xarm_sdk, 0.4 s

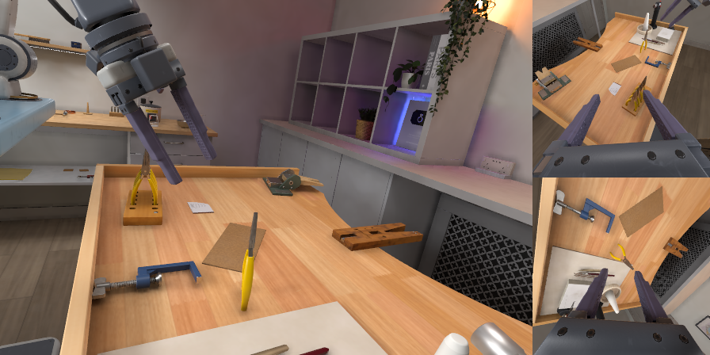R 615 -479 218, 51 -6 -86, 81 36 46, 49. L 597 22 287, 39 -67 -63, -84 -53 5, 80. Camera 526 -868 321, 44 85 -27, 90 -42 14
right.set_servo_cartesian([615.2, -478.7, 217.9, 151.7, 13.6, 107.0])
right.set_gripper_position(520)
left.set_servo_cartesian([596.9, 22.4, 287.2, 175.5, -51.1, -54.2])
left.set_gripper_position(850)

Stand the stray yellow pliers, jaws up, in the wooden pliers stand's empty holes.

right.set_servo_cartesian([657.6, -481.8, 183.5, 168.6, 27.9, 139.9])
left.set_servo_cartesian([596.8, 22.4, 287.3, 175.5, -51.1, -54.2])
